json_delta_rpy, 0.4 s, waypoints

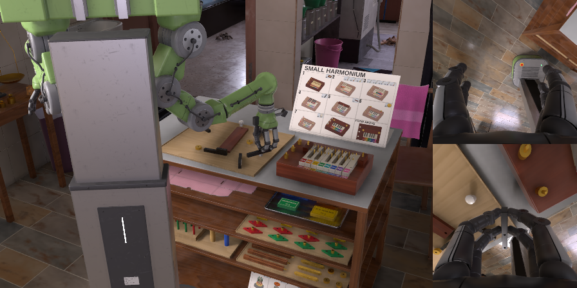R 274 -475 873, 1 -1 -100, -90 -43 0, 6, tips 19 -12 146, 18 11 146, -18 10 146, -18 -12 146. L 398 349 1011, 0 0 -100, 0 -100 0, 126, tips 18 74 147, 18 -74 147, -18 -74 147, -18 74 147. Base. Camera -1350 -281 1715, 89 0 -45, -2 -100 -4

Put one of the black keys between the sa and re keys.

{"right": {"position": {"x": -49.8, "y": -39.0, "z": 30.6}, "rotation": {"roll": -0.5, "pitch": 0.1, "yaw": -49.6}, "grip": 0.00, "thumb": {"thumb_x": 0.0, "thumb_y": 12.3, "thumb_z": -5.8}, "index": {"index_x": 0.0, "index_y": -17.7, "index_z": -8.7}, "middle": {"middle_x": 0.0, "middle_y": -16.8, "middle_z": -7.9}, "ring": {"ring_x": 0.0, "ring_y": 17.3, "ring_z": -7.8}}, "left": {"position": {"x": -0.1, "y": 0.1, "z": 0.1}, "rotation": {"roll": 0.0, "pitch": -0.1, "yaw": 0.0}}, "base": {"forward": -0.1, "left": -0.2, "turn_left": 0.0}}
